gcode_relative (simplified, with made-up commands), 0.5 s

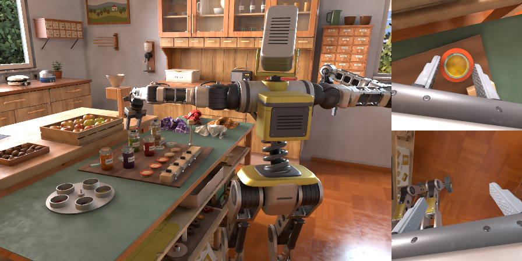R 295 -360 228, 0 0 -100, 0 -100 0, 110. L 556 605 111, 31 22 -93, 56 -83 0, 56. Base. Camera -1090 438 555, 95 -11 -28, -11 -99 1

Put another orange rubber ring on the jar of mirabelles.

T2 G91 G1 X0.0 Y-0.1 Z-2.3 A0.0 B0.0 C0.5 S71.4
